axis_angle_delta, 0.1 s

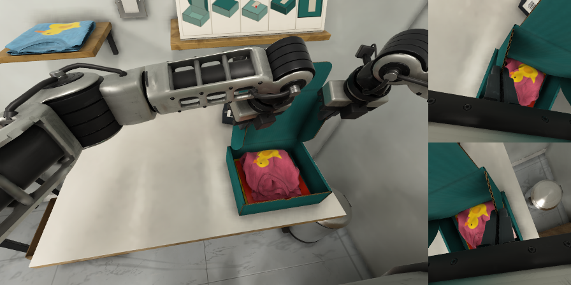R 435 -346 1026, 41 -6 -91, -16 -99 0, 2. L 432 -131 1025, 40 8 -91, 19 -98 0, 3. Base. Head -8 50. Camera 116 -11 1347, 64 -9 -77, -14 -99 0

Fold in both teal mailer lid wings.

right position: 0.0 0.0 0.0; rotation: 0.75 -0.29 -0.59 0.3; gripper: 0.3
left position: 0.0 0.0 0.0; gripper: 0.5
base: 0.0 0.0 0.0
